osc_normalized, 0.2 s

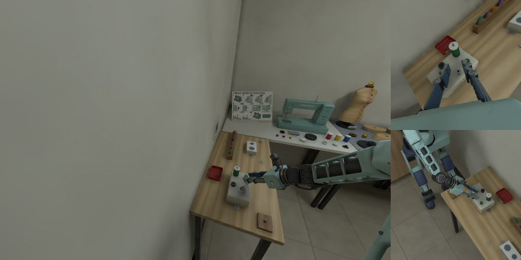R 574 67 117, 39 61 -69, 84 -55 -1, 36. Camera 5 164 703, 81 28 -52, 32 -95 0

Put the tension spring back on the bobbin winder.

[0.001, 0.000, -0.008, 0.000, 0.000, 0.000, 0.47]
